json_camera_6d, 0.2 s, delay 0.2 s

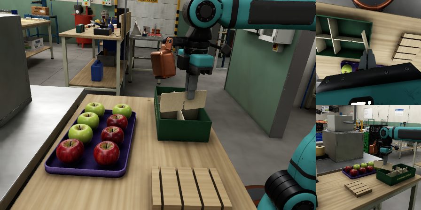R 91 -30 671, -7 92 38, 39 38 -84, 2. Camera 1238, 8 -92 -39
{"arm": {"position": [0.091, -0.030, 0.671], "rotation": [0.917, -0.088, 0.390, 0.393, 0.379, -0.838], "gripper": 0.002}}

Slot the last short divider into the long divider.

{"arm": {"position": [0.099, -0.047, 0.721], "rotation": [0.989, 0.018, 0.149, 0.130, 0.390, -0.912], "gripper": 0.000}}
